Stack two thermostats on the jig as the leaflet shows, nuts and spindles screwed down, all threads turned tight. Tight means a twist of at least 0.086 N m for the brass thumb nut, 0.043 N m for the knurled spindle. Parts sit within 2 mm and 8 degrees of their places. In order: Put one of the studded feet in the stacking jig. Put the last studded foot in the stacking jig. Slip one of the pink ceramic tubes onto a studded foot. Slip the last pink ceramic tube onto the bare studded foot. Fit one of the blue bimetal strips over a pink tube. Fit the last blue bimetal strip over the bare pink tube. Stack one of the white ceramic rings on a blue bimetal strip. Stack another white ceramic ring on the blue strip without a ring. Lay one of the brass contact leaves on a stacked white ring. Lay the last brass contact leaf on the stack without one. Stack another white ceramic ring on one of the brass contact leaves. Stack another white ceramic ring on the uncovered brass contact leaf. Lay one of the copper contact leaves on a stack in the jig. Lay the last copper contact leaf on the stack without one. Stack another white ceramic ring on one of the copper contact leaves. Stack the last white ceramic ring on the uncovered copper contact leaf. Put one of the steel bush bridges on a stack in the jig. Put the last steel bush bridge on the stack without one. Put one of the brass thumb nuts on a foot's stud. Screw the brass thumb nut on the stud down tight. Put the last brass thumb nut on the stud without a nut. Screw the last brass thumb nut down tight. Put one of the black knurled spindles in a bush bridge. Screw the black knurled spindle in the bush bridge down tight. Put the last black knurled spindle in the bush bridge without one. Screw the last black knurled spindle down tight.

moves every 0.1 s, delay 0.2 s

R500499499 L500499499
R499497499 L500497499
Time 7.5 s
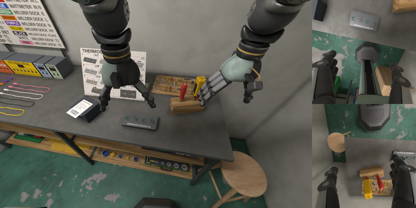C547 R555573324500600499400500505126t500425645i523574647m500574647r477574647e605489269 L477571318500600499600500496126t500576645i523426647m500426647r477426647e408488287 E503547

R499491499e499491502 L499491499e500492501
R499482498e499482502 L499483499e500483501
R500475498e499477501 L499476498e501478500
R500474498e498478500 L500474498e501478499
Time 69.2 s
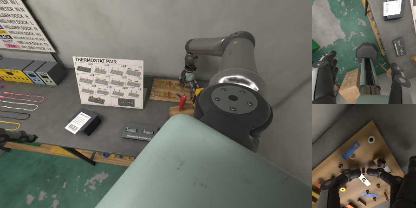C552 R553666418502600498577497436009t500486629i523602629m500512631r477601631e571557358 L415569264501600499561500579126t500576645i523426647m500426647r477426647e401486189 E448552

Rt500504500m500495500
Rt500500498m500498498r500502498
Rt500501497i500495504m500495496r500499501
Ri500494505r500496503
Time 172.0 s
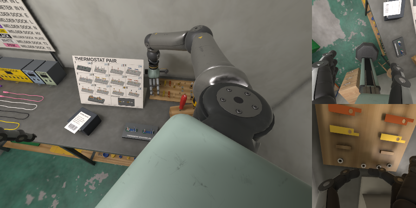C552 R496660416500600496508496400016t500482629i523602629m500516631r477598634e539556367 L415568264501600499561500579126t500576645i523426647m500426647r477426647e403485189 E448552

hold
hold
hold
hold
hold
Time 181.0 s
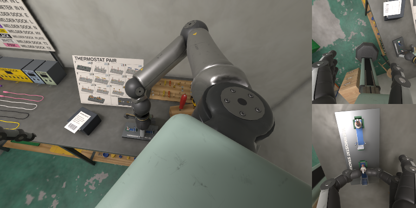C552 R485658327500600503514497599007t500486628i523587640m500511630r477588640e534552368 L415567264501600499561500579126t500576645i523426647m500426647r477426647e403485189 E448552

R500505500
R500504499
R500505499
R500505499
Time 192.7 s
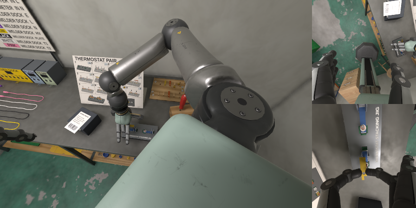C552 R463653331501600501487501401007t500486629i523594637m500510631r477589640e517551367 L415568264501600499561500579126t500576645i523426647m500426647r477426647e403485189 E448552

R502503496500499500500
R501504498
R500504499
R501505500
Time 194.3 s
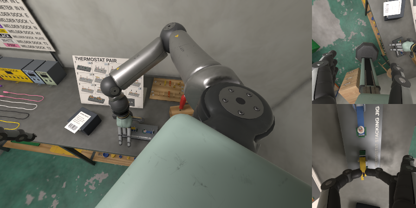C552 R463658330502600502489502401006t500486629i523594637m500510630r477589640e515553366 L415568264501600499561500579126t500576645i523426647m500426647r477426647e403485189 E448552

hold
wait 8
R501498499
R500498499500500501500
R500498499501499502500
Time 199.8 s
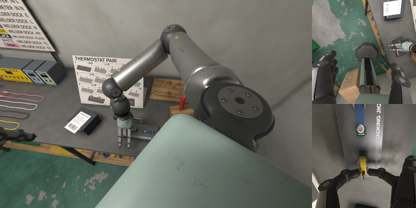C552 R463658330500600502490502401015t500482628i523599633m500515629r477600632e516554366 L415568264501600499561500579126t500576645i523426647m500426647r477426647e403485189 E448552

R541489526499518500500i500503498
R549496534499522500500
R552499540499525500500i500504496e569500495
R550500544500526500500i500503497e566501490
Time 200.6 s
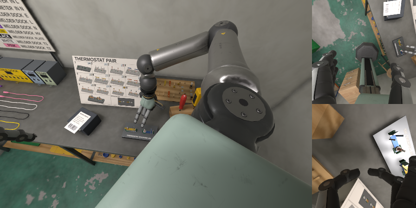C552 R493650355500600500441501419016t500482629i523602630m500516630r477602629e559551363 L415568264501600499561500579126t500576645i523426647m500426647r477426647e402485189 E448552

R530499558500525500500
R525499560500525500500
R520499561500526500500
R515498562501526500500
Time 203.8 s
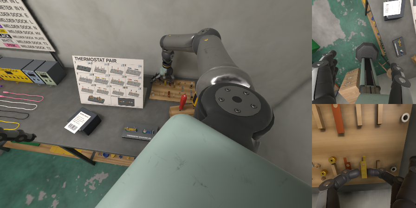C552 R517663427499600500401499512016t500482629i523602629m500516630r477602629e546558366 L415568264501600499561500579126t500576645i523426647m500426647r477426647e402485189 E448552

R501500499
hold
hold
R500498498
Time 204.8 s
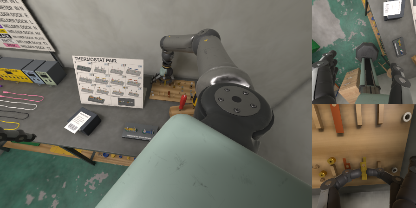C552 R517664427499600500401499512008t500486629i523602629m500512630r477602629e546558366 L415568264501600499561500579126t500576645i523426647m500426647r477426647e402485189 E448552

Rt500501499i500498502m500496498r500498502
Rt500502498i500494505m500496497r500495504
Ri500494505r500494505
Ri500494505m500496498r500494505
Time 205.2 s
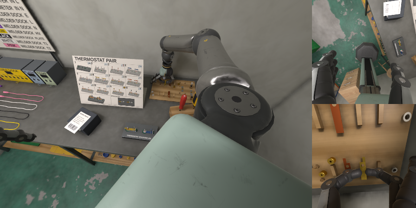C552 R517664427499600500401499512006t500486629i523601630m500510631r477601630e546558366 L415568264501600499561500579126t500576645i523426647m500426647r477426647e402485189 E448552

Ri500494505r500494505
Ri500493505r500493505
Ri500496503
hold
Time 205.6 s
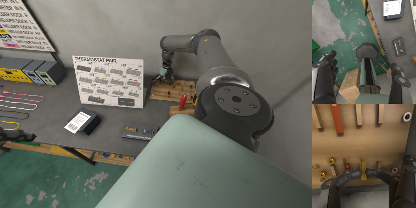C552 R517664427499600500401499512005t500487629i523594636m500510630r477594636e546558366 L415568264501600499561500579126t500576645i523426647m500426647r477426647e402485189 E448552

Ri500498501r500497502
Ri500499500m500496498r500497502
R500498498
Ri500497501r500498501
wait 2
R500495498
R500490498
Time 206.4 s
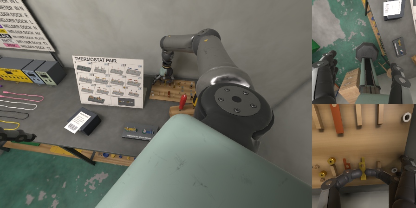C552 R517664427499600500401499512005t500487629i523587640m500509630r477587641e546558366 L415568264501600499561500579126t500576645i523426647m500426647r477426647e402485189 E448552

R500481498500499500500
R500473496500495500500
R498470490500483500500
R496471484500470500500
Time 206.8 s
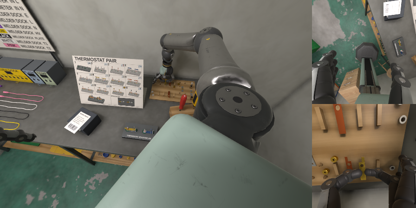C552 R517660427499600500401499512004t500487629i523586640m500509630r477586641e548556366 L415568264501600499561500579126t500576645i523426647m500426647r477426647e402485189 E448552

R495480479500460499500
R495491478500455499500t500503499
R494497477500453499500e509494497
R493499477500453500500e508494497
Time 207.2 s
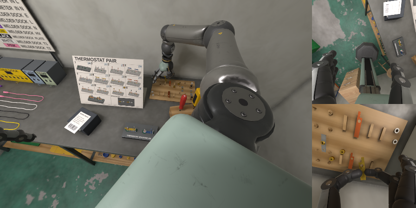C552 R515649421499600500404499472004t500487628i523586640m500508630r477586641e555551365 L415568264501600499561500579126t500576645i523426647m500426647r477426647e402485189 E448552

R493499477499453500500m500497498
R495499477499454499500
R494499476500452499500
R493499476500453500500
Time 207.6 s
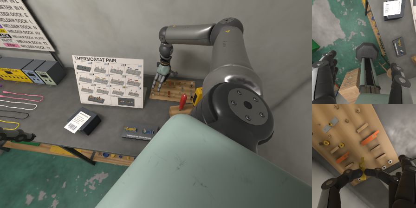C552 R512648412499600499446499416003t500488628i523586640m500508630r477586641e560549363 L415567264501600499561500579126t500576645i523426647m500426647r477426647e402485189 E448552

R494498477500454500500
R494498477500453500500
R494499476500452499500m500497499e503498499
R494499476500452499500e501496499
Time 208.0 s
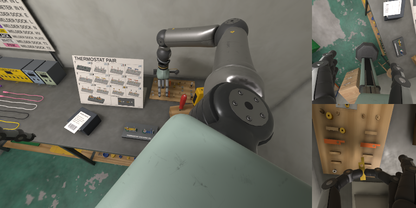C552 R510648402501600499513499401002t500488628i523586640m500508629r477586641e563549362 L415567264501600499561500579126t500576645i523426647m500426647r477426647e402485189 E448552

R494499477500454500500
R494499476500453500500t500502499m500497499
R494499476500453499500
R494499476500453499500
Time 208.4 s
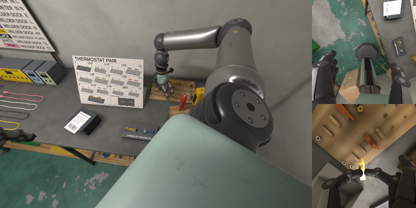C552 R507649392501600500576499435002t500488628i523586640m500508630r477586641e566549361 L415568264501600499561500579126t500576645i523426647m500426647r477426647e402485189 E448552

R494499477500453500500
R494499477500453500500
R494499477500453500500e498498500
R494499476500452499500e497497501
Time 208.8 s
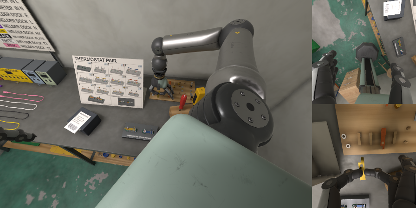C552 R504649383502600501600498500002t500488628i523586640m500508630r477586641e567549360 L415568264501600499561500579126t500576645i523426647m500426647r477426647e402485189 E448552

R493499477501453500500e497497500
R494499477500454500500
R494498477500453500500
R494499474500455500500
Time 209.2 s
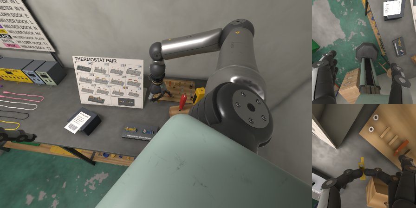C552 R501649373501600502576498565002t500488628i523586640m500508630r477586641e567548360 L415568264501600499561500579126t500576645i523426647m500426647r477426647e402485189 E448552

R490500461500466500500
R485500448500479500500
R483499442500490500500e468491511
R484499442e460489512
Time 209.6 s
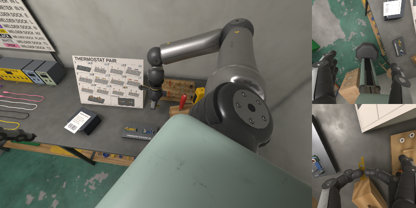C552 R498649361499600502522498597002t500488628i523586640m500508630r477586641e565548361 L415568264501600499561500579126t500576645i523426647m500426647r477426647e402485189 E448552

R486499448
R489501457
R492506471
R496511485
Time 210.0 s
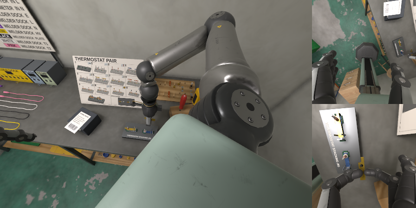C552 R492649337499600502514498599002t500488628i523586640m500508630r477586641e550545366 L415568264501600499561500579126t500576645i523426647m500426647r477426647e403485190 E448552

R499509493e492510501
R501504498e500510500
Re503506500
hold
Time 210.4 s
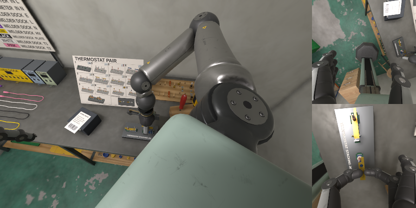C552 R489652329500600502514498599002t500488628i523586640m500508630r477586641e541546367 L415567264501600499561500579126t500576645i523426647m500426647r477426647e403485189 E448552

hold
R500500498
hold
hold
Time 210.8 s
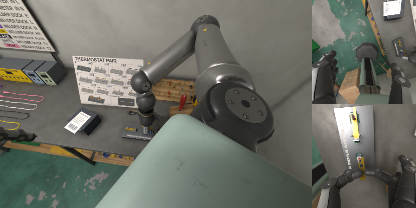C552 R489653329499600502514498599002t500488628i523586640m500508630r477586641e541548367 L415568264501600499561500579126t500576645i523426647m500426647r477426647e402485190 E448552

hold
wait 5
R499500497500499500500
R498501496
R497501496501499501500
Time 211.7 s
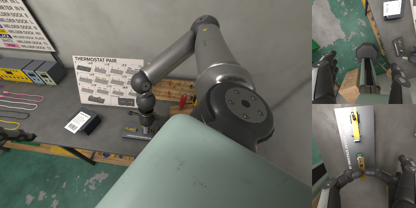C552 R489653329499600502514498599002t500488628i523586640m500508630r477586641e541548367 L415568264501600499561500579126t500576645i523426647m500426647r477426647e402485189 E448552

R498501497
R499503498500499500500
R500504499
R501505499
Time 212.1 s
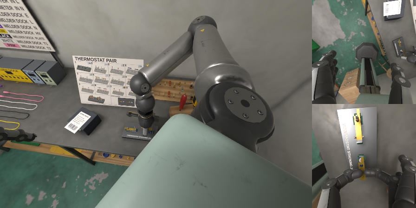C552 R488654328498600502512498599002t500488628i523586640m500508630r477586641e540549368 L415568264501600499561500579126t500576645i523426647m500426647r477426647e403485190 E448552

R501505498
R500504498
R500503499
R500502499
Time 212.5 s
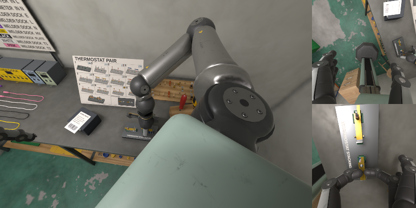C552 R488656328499600502512498599002t500488628i523586640m500508630r477586641e539550368 L415568264501600499561500579126t500576645i523426647m500426647r477426647e402485189 E448552

R500501499
R500501499
R500502499
R500499499
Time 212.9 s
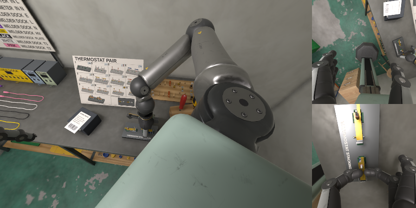C552 R488657328499600502512498599002t500488628i523586640m500508630r477586641e538551368 L415568264501600499561500579126t500576645i523426647m500426647r477426647e402485189 E448552

hold
hold
R501499499
hold
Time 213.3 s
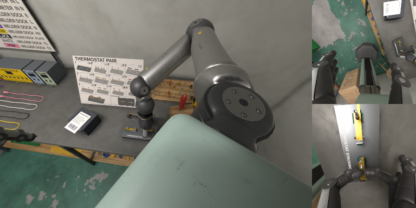C552 R488658328499600502512498599001t500489628i523586640m500507630r477586641e538551368 L415568264501600499561500579126t500576645i523426647m500426647r477426647e402485189 E448552

hold
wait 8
R501498499499501500500
R501498499498502501500
hold
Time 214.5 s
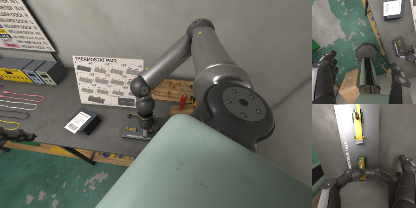C552 R488657328499600502512498599001t500489628i523586640m500507630r477586641e538551368 L415568264501600499561500579126t500576645i523426647m500426647r477426647e402485189 E448552

R501501499
hold
R500501498
R500502499
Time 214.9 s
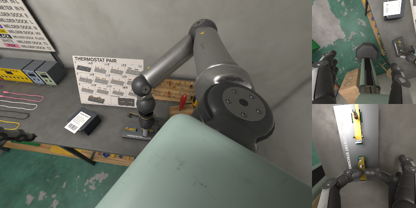C552 R488658328498600500514500599001t500489628i523586640m500507630r477586641e540551367 L415568264501600499561500579126t500576645i523426647m500426647r477426647e402485189 E448552

R500499499
hold
hold
hold
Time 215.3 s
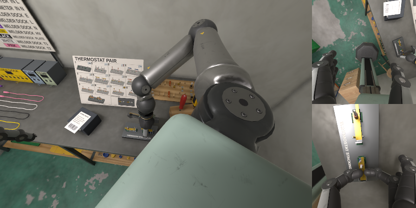C552 R488658328498600500514500599001t500489628i523586640m500507630r477586641e541551368 L415568264501600499561500579126t500576645i523426647m500426647r477426647e402485190 E448552

hold
hold
hold
hold
hold
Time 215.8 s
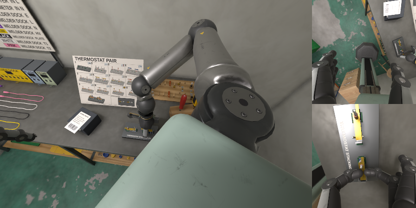C552 R488658328498600500514500599001t500489628i523586640m500507630r477586641e540551368 L415568264501600499561500579126t500576645i523426647m500426647r477426647e402485190 E448552

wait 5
R501498499
hold
R500499498500500499500
hold
R500500499
R501501499
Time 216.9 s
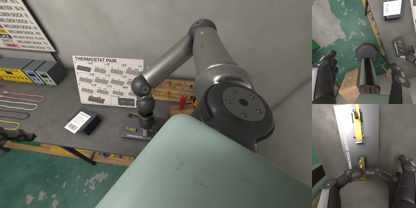C552 R488657328499600500514500599001t500489628i523586640m500507630r477586641e540551368 L415568264501600499561500579126t500576645i523426647m500426647r477426647e402485189 E448552

R501501499
R500502499
R500504499
R500505499
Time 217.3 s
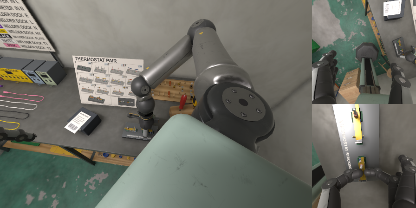C552 R488658328499600500514500599001t500489628i523586640m500507630r477586641e540551368 L415568264501600499561500579126t500576645i523426647m500426647r477426647e402485189 E448552

R500505499
R500503499
R501502499
hold
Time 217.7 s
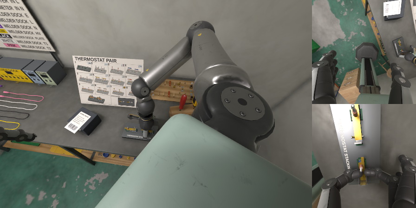C552 R488661328499600500514500599001t500489628i523586640m500507630r477586641e539552368 L415568264501600499561500579126t500576645i523426647m500426647r477426647e403485189 E448552

R500501499
R500499499
hold
hold
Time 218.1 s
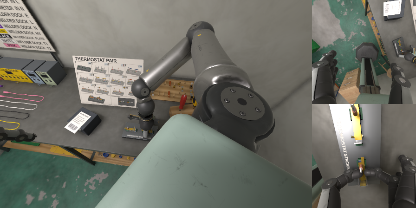C552 R488661328499600500514500599001t500489628i523586640m500508630r477586641e539553368 L415568264501600499561500579126t500576645i523426647m500426647r477426647e402485190 E448552

hold
hold
hold
hold
hold
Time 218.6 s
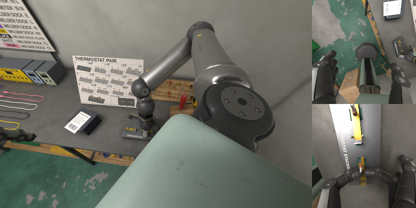C552 R488661328499600500514500599001t500489628i523586640m500507630r477586641e539553368 L415568264501600499561500579126t500576645i523426647m500426647r477426647e402485190 E448552

Ri500501500r500501499
Rt500498500i500506497m500502500r500507496
Rt500494501i500513491m500508500r500513491
Rt500492502i500514490m500510501r500513490
